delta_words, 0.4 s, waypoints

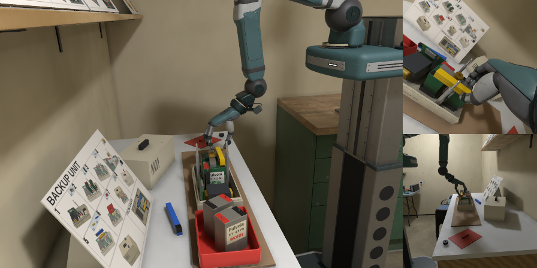R 40 432 1048, -10 99 -9, -99 -11 -10, 31, tips 15 24 125, 21 70 125, 4 70 126. Camera 587, -2 35 94, 100 5 0

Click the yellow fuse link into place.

R right 23 up 10 near 22 tipaway 3 ccw 6 tipright 5 open 7t500497500i500503500m500503500
